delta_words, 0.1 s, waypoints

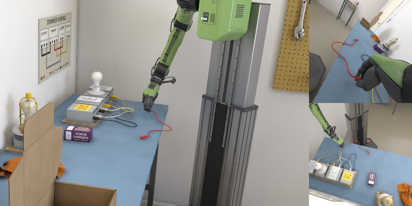R 27 655 1998, -12 99 2, -40 -3 -92, 6, tips 14 37 124, 24 59 125, 6 58 125, -10 42 56. Base. Camera 701, 3 30 95, 100 -9 0

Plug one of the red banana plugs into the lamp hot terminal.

R down 20 cw 2 tipleft 2 close 6t505525489i498487495m499487494r500500500 B500500500
